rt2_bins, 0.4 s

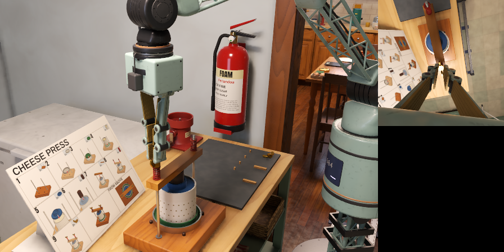R 895 448 1176, 0 0 -100, -53 85 0, 16. Base. Camera 938 1283 1582, -14 -92 -38, -99 15 1

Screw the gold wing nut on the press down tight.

0 128 128 132 128 128 155 212 128 128 128
